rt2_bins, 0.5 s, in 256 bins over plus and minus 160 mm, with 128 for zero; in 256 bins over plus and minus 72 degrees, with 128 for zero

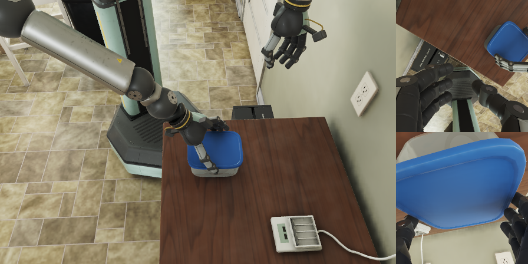R 653 -110 79, 37 48 -79, -72 69 8, 120, tips 0 -71 145, 23 71 145, 0 66 147, -23 63 147. L 634 94 285, 2 -12 -99, -7 -99 12, 25, tips 0 23 145, 23 -21 147, 0 -21 147, -23 -21 147. Camera 1020 -442 813, -48 35 -80, 59 81 0

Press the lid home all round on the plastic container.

0 128 128 128 128 128 128 42 128 128 128 128 128 128 128 128 128 128 128 128 147 57 47 97 120 111 232 128 126 128 128 129 128 128 129 128 128 129 128
